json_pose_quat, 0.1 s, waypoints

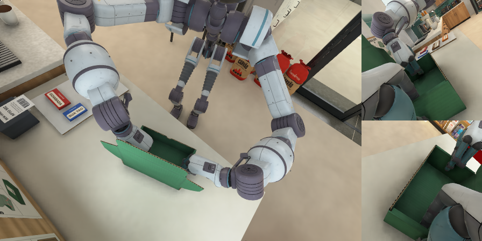R 783 -111 32, -1 -27 -96, 5 96 -27, 0, tips 20 40 152, 26 63 149, 9 56 79. L 796 120 43, 3 -31 -95, 1 95 -31, 1, tips 21 -41 153, 25 -68 153, 8 -58 77. Base. Camera 1017 53 740, -52 -4 -85, -33 93 16
{"right": {"position": [0.783, -0.111, 0.032], "rotation": [0.001, 0.025, 0.990, -0.137], "gripper": 0.000, "thumb": [0.020, 0.040, 0.152], "index": [0.026, 0.063, 0.149], "middle": [0.009, 0.056, 0.079]}, "left": {"position": [0.796, 0.120, 0.043], "rotation": [0.015, 0.004, 0.987, -0.157], "gripper": 0.001, "thumb": [0.021, -0.041, 0.153], "index": [0.025, -0.068, 0.153], "middle": [0.008, -0.058, 0.077]}, "base": [0.000, 0.000, 0.000]}

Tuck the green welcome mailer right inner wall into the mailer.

{"right": {"position": [0.786, -0.113, 0.017], "rotation": [-0.003, 0.022, 0.990, -0.139], "thumb": [0.025, 0.068, 0.141], "index": [0.028, 0.049, 0.143]}, "left": {"position": [0.796, 0.119, 0.020], "rotation": [0.000, 0.004, 0.987, -0.160], "gripper": 0.000, "thumb": [0.023, -0.051, 0.150], "index": [0.026, -0.064, 0.152], "middle": [0.009, -0.056, 0.079]}}
